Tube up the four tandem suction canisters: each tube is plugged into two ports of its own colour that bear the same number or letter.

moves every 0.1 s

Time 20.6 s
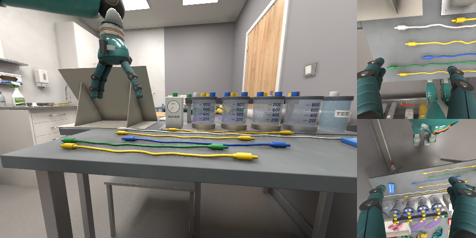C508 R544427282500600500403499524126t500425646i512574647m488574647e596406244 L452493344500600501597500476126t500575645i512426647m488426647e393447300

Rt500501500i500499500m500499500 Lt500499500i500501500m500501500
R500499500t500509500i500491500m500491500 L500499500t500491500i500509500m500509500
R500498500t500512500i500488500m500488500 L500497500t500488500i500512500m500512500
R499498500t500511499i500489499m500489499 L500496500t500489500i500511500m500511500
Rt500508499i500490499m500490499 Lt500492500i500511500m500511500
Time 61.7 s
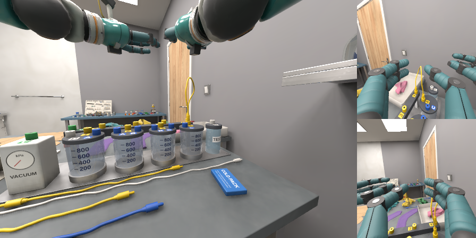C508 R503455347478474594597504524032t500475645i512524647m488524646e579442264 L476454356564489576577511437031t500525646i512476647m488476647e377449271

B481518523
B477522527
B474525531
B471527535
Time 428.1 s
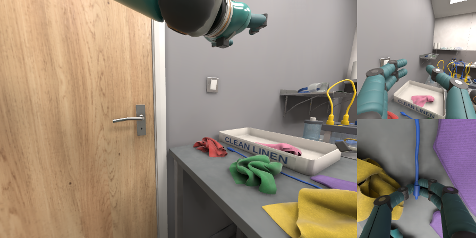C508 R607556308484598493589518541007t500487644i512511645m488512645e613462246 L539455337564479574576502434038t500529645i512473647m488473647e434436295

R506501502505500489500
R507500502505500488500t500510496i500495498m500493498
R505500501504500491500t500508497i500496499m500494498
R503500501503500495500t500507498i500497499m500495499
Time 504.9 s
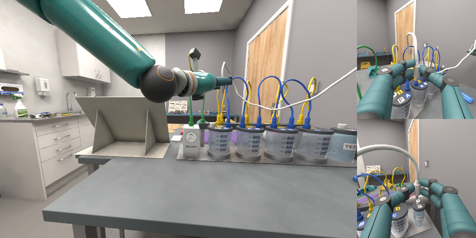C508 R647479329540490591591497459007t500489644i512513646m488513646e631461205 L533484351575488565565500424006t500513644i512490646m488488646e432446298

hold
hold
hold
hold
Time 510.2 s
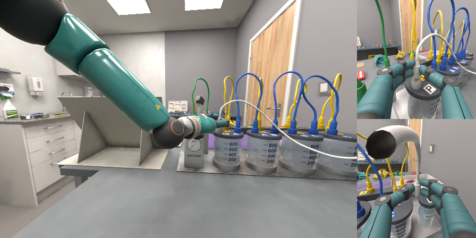C508 R648504336543503590590491457007t500489644i512513646m488513646e630470216 L535515359571497570570504429006t500513644i512490646m488488646e443465303

hold
hold
L500509500t500470482i500523488m500525487
L500512500t500468479i500525486m500527485
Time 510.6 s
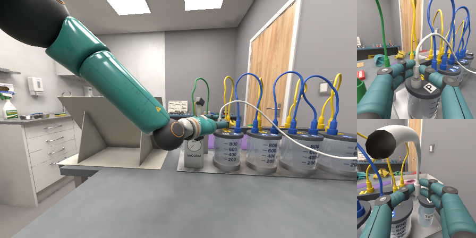C508 R648504336543503590590491457007t500489644i512513646m488513646e630470217 L535516359571497570570504429006t500512644i512490646m488488646e443466303

L500516500t500467479i500526486m500528485
L500520500i500526485
L499522500
L500523500
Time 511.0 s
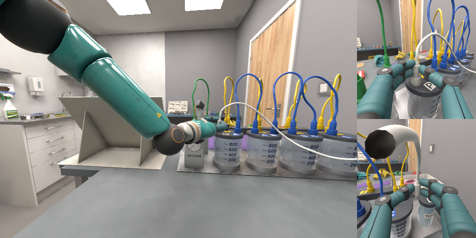C508 R648505336543503590590491457007t500489644i512513646m488513646e630470217 L535518359571495570570505429006t500512644i512490646m488488646e443468304

hold
R501502503 L501502503500500500500
hold
hold
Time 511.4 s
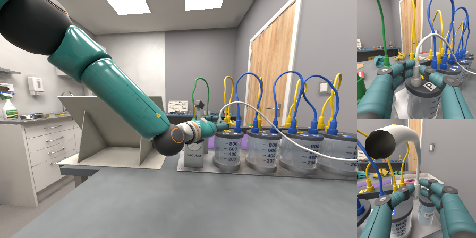C508 R648505336543503590590491458007t500489644i512513646m488513646e630470217 L535517359571494570570505429006t500512644i512490646m488488646e443469304

hold
hold
hold
L501505502498500501500
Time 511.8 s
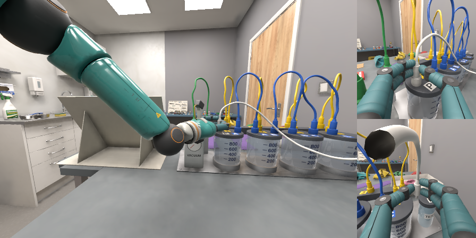C508 R648504336543503590590491457007t500489644i512513646m488513646e630470217 L535517359571494570570505429006t500512644i512490646m488488646e443468304

L501508502497500502500
L501511502497500502500
L501513502497500502500
hold
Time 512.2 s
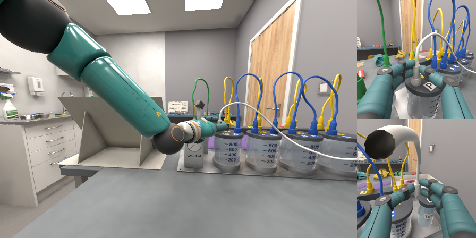C508 R648505336543503590590491457007t500489644i512513646m488513646e630470217 L535518359571496570570504429006t500512644i512490646m488488646e443468304

hold
L501513502
hold
hold
L501509502
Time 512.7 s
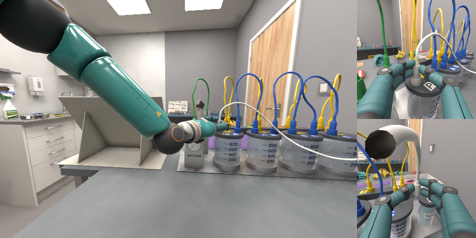C508 R648505336543503590590491457007t500489644i512513646m488513646e630470217 L535517359571496570570504429006t500512644i512490646m488488646e443468304

L501505502
hold
hold
hold
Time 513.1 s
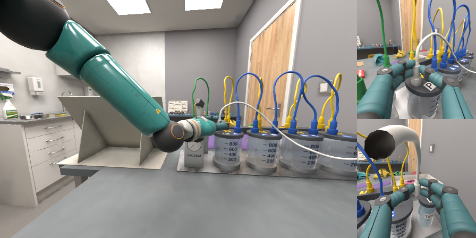C508 R648504336543503590590491457007t500489644i512513646m488513646e630470217 L535517359571497570570504429006t500512644i512490646m488488646e442467304

hold
Li500526486
Lt500477487i500517491m500519490
Lt500496497i500500498m500502497
Lt500510501i500488501m500490500
L501505502t500513502i500486501m500488501
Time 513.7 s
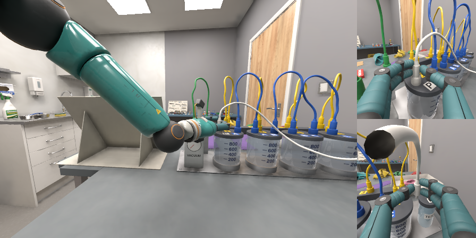C508 R648505336543503590590491457007t500489644i512513646m488513646e630470216 L535518359571498570570504429016t500517644i512484646m488483646e442467303

L501504502499500501500t500513502i500486501m500488501
Lt500506501i500493501m500495501
Lt500501500i500499500m500499500
L499501499
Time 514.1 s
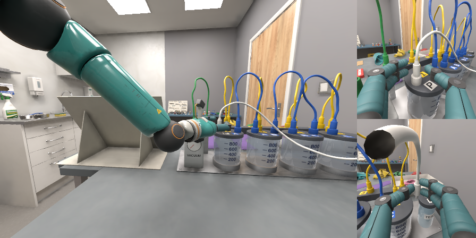C508 R648504336543503590590491457007t500489644i512513646m488513646e630470216 L536518359571499570570504429033t500525646i512475647m488476647e443467303

R502502501 L497501498
R504502503 L495500496
R507501506 L491499491
R511501509 L486497486
